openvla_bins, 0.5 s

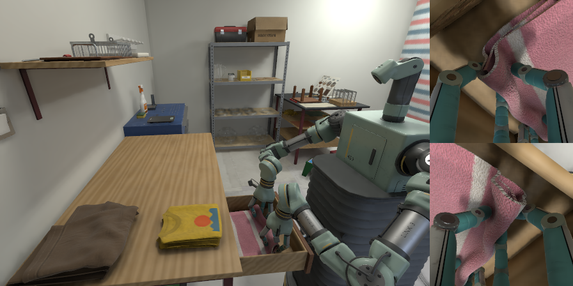R 205 324 956, -12 94 31, 99 8 13, 31, tips 0 -24 147, 20 11 147, -20 11 147. L 221 385 812, -13 89 44, -99 -7 -15, 30, tips 0 23 147, 20 -11 147, -21 -11 147. Base. Camera 1379, -1 -92 -39

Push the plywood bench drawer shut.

133 127 128 130 131 121 80 128 123 128 133 131 128 124 131 128 132 127 128 128 131 121 78 128 134 128 133 125 128 124 125 128 128 128 128
